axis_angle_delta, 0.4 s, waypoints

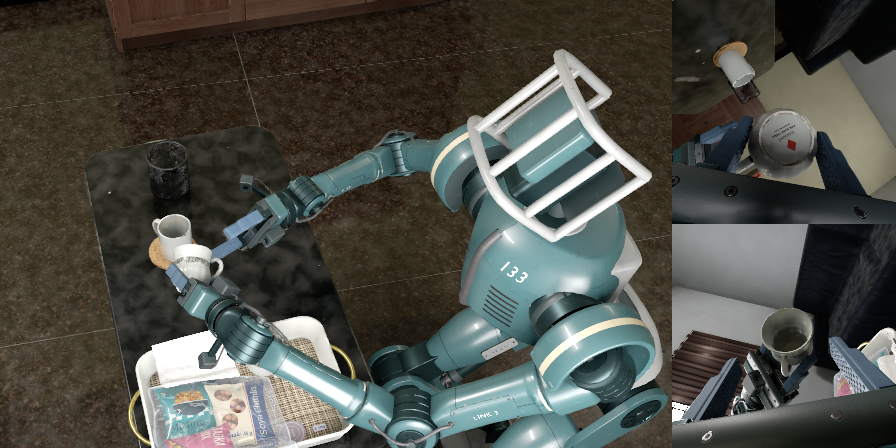R 522 -233 236, 87 47 13, 30 -31 -90, 94. L 592 -177 230, 26 -92 -29, 70 -2 71, 65. Camera 717 821 1483, -24 -62 -74, -95 31 5

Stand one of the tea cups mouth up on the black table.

right position: 6.1 2.8 0.2; rotation: -0.88 0.48 -0.04 0.1
left rotation: -0.84 -0.23 0.50 0.2; gripper: 5.6
